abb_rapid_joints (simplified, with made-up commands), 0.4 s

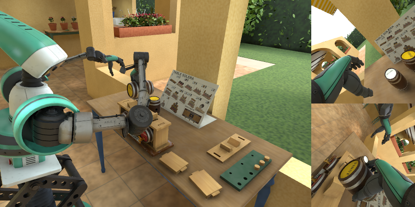R joints 87 17 -50 85 74 -85 -31, 569 26 296, 29 -6 -96, 11 99 -3, 88, tips 16 -5 125, 21 98 125, 4 97 125, -13 96 122, -28 93 108. L joints 84 73 -57 115 45 -67 46, 601 327 315, 41 13 -90, -90 -6 -42, 81, tips 15 1 125, 21 -95 126, 4 -95 126, -13 -95 122, -27 -95 107. Torso joints 204. Base. Camera -24 -837 712, 57 69 -44, 78 -63 2
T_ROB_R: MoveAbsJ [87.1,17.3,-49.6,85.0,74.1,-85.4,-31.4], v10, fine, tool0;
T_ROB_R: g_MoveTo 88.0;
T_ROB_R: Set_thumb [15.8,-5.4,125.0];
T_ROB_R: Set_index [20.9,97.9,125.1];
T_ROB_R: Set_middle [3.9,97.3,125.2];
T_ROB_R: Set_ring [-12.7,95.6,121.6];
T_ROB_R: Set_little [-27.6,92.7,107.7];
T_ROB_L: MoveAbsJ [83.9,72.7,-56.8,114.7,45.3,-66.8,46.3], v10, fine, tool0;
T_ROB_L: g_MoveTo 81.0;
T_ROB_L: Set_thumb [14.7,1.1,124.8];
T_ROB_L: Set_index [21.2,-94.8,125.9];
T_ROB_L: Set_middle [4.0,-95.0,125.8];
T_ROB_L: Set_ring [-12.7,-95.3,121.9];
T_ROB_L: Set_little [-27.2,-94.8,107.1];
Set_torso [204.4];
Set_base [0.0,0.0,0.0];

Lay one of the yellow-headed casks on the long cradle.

T_ROB_R: MoveAbsJ [86.4,16.2,-55.2,88.1,71.8,-85.5,-35.7], v100, fine, tool0;
T_ROB_R: g_MoveTo 72.6;
T_ROB_R: Set_thumb [13.8,38.6,125.0];
T_ROB_R: Set_index [20.1,70.9,126.1];
T_ROB_R: Set_middle [4.9,81.4,125.2];
T_ROB_R: Set_ring [-11.9,89.4,122.5];
T_ROB_L: MoveAbsJ [83.9,72.7,-56.8,114.8,45.3,-66.9,46.3], v10, fine, tool0;
T_ROB_L: g_MoveTo 80.9;
T_ROB_L: Set_thumb [14.6,1.0,124.8];
T_ROB_L: Set_ring [-12.7,-95.7,121.9];
T_ROB_L: Set_little [-27.1,-94.8,107.6];
